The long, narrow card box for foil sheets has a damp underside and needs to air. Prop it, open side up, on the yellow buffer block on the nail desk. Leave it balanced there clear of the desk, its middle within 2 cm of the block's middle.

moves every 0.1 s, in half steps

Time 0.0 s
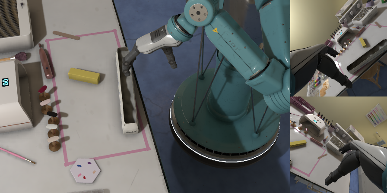C551 R475711548500600500401500488096t515488623i521606624m504606625e495661625 L510721457500600500599500513096t515512623i521394624m504394625e589710429

hold
L495506506t500494501i500506501m500506500
L489514514t500489501i500511501m500512500
L479526527t500489501i500512501m500512500
L470540542500502500500t500494500i500505500m500505500
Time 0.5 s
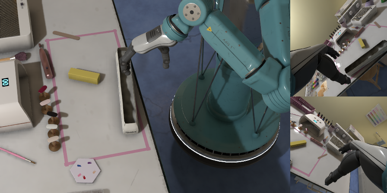C551 R475711548500600500401500488096t515488623i521606624m504606625e495661625 L506725461500600500599500513081t515501624i521406626m504405625e587708428

L462552552t500495500i500504500m500505500e462486493
L457562558502502501500t500495500m500502500e446528511
L455568558502504501500t500486501i500509501m500505500
L459570556t500497500i500501500m500501500
L467566545t500502500m500501500
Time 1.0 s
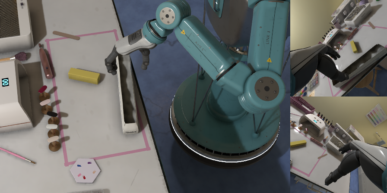C551 R475711548500600500401500488096t515488623i521606624m504606625e495661625 L496743475501600500599499511067t515492625i521412626m504409625e574716432

L478560531500502503500
L489550517
L497538508500502500500
L499522502
hold
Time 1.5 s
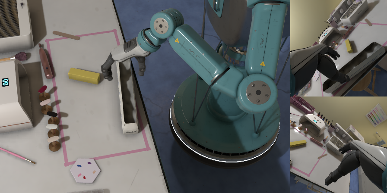C551 R475711548500600500401500488096t515488623i521606624m504606625e495661625 L493753479500600500600500509073t515497625i521409626m504409625e573723436

hold
L501502498
L500512500t500496500i500504500m500505500
L500524500
L500542500i500504500m500505500
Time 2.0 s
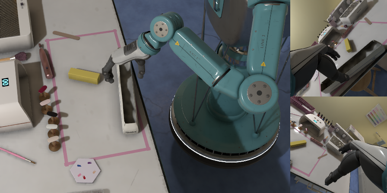C551 R475711548501600500401500488096t515488623i521606624m504606625e495661625 L493756479500600500600500509066t515494625i521412626m504413625e574724437

L498552499t500496500i500504500m500505500
L501554498i500504500m500505500
L501550498t500496500i500504500m500505500
L500538500t500496500i500505500m500505500
L500526500t500496500i500505500m500505500
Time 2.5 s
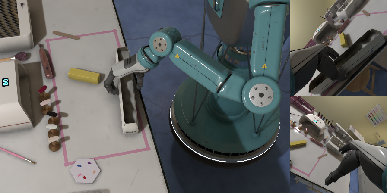C551 R475711548501600500401500488096t515488623i521606624m504606625e495661625 L494768478500600500600500509056t515490625i521418626m504419625e578727439

L500512500t500496500i500505500m500505500
L500504500t500496500i500505500m500505500
Lt500496500i500505500m500505500
Lt500496500i500505500m500505500
Lt500496500i500506500m500505500
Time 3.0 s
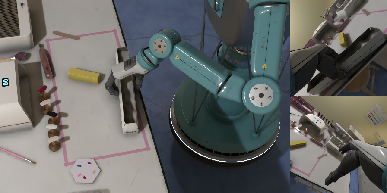C551 R475711548500600500401500488096t515488623i521606624m504606625e495661625 L493770478500600500600500509044t515485625i521426626m504427626e578728439

Lt500501500i500506500m500500499
Lt500497500i500501500m500501500
Lt500492499i500503499m500502499
Lt501486498i500505498m500504499
Lt501486498i500507499
Lt501486498i500508499m500506499
hold
L500498500
